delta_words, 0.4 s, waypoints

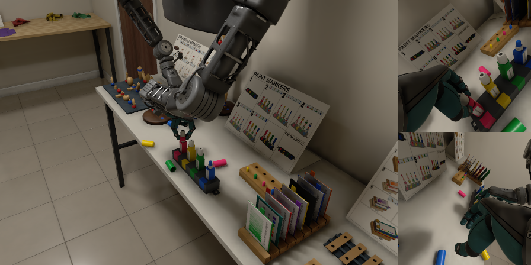R -93 624 1236, 0 100 0, 46 0 -89, 40, tips 15 19 124, 24 74 125, 6 75 125, -10 40 66. L -57 670 1007, 0 100 0, -96 0 -26, 18, tips 15 -29 124, 24 -62 125, 6 -63 125, -10 -43 55. Base. Camera 1585, 1 54 84, 100 -1 0

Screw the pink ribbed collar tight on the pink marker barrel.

R right 0 open 1t500500500i500501500m500500500r500501499 L left 1 up 1 away 1 ccw 2 open 5t500504500i500496500m500497500r500501501 B500500500
